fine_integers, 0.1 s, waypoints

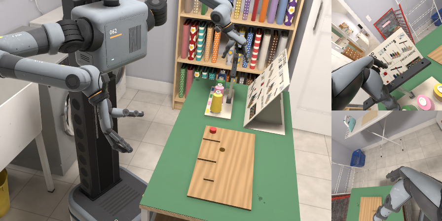R 457 -287 292, 63 62 -45, 26 -72 -64, 96, tips 17 -13 122, 29 106 123, 6 107 125, -18 107 121. L 364 508 267, 1 0 -100, -90 -43 -1, 69, tips 16 12 122, 29 -103 125, 6 -44 75, -13 -40 66. Base. Camera 1055 -880 916, -53 66 -54, 76 65 4
45673,-28733,29219,-21872,258,-9432,9600,1685,-1271,12193,2906,10599,12348,560,10703,12460,-1797,10682,12107,36427,50753,26679,-26500,16698,-96,6933,1637,1241,12190,2874,-10293,12455,560,-4392,7547,-1310,-4012,6632,0,0,0

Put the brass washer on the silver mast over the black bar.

45674,-28738,29217,-21875,259,-9428,9600,1682,-1267,12195,2905,10593,12351,560,10697,12462,-1797,10676,12109,37071,50377,28119,-26548,16681,-77,5811,1687,41,12390,2824,-9793,12554,560,-4398,7564,-1316,-4011,6644,0,3,1
